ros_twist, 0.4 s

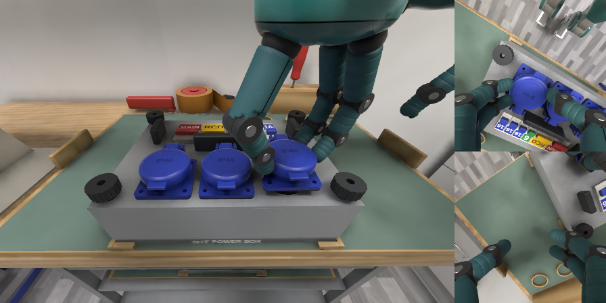R 403 -189 139, 2 1 -100, 46 89 1, 49, tips 0 -33 145, 12 32 147, -12 32 146. L 322 -58 120, 3 -1 -100, -47 88 -2, 39, tips 0 28 145, 12 -29 146, -12 -28 146. Base. Head 0 37. Camera 195 0 216, 80 0 -60, 0 -100 0

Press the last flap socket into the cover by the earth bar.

right_twist: {linear: {x: 0.000, y: 0.000, z: 0.000}, angular: {x: 0.00, y: 0.00, z: 0.00}}
right_gripper: {position: 0.049}
right_thumb: {thumb_x: 0.000, thumb_y: 0.000, thumb_z: 0.000}
right_index: {index_x: 0.000, index_y: 0.000, index_z: 0.000}
right_middle: {middle_x: 0.000, middle_y: 0.000, middle_z: 0.000}
left_twist: {linear: {x: 0.001, y: -0.001, z: -0.041}, angular: {x: 0.00, y: 0.00, z: 0.00}}
left_gripper: {position: 0.024}
left_thumb: {thumb_x: 0.000, thumb_y: 0.000, thumb_z: 0.000}
left_index: {index_x: 0.000, index_y: 0.000, index_z: 0.000}
left_middle: {middle_x: 0.000, middle_y: 0.000, middle_z: 0.000}
cmd_vel: {linear: {x: 0.000, y: 0.000}, angular: {z: 0.000}}
head: {pan: 0.00, tilt: 0.00}
